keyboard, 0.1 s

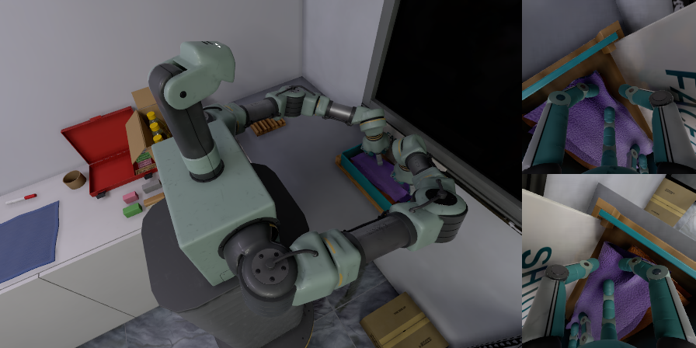R 448 801 565, 34 93 15, -84 37 -39, 34, tips 0 -25 147, 21 12 147, -22 12 147. L 382 805 718, 34 93 16, 84 -37 39, 36, tips 0 25 147, 22 -13 147, -25 -13 147. Base. Camera 851, -9 77 63, 99 12 0

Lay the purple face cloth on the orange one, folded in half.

R> z2 L> z6
